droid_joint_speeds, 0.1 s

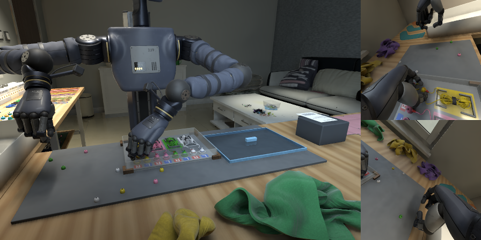R joints 67 76 -70 121 56 -65 51, 504 -322 104, 0 0 -100, 100 0 0, 11, tips 17 29 106, 17 66 108, 6 43 74, -10 40 66, -21 39 60. L joints 71 18 -85 87 80 -48 16, 504 -97 27, -25 -18 -95, -57 82 0, 10, tips 15 -29 124, 15 -65 125, 6 -44 74, -10 -40 66, -21 -39 60. Torso joints 551. Base. Camera 1110 -147 324, -91 28 -30, 29 96 -2

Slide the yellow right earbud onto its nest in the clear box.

[0.00, 0.00, 0.00, 0.00, 0.00, 0.00, 0.00, 0.89, 0.000, 0.000, 0.000, 0.000, 0.000, 0.000, 0.000, 0.000, 0.000, 0.000, 0.000, 0.000, 0.000, 0.000, 0.000, 0.00, 0.00, 0.00, 0.00, 0.00, 0.00, 0.00, 0.92, -0.001, -0.029, -0.001, 0.003, 0.024, 0.001, 0.000, 0.000, 0.000, 0.000, 0.000, 0.000, 0.000, 0.000, 0.000, 0.000, 0.000, 0.000, 0.00]
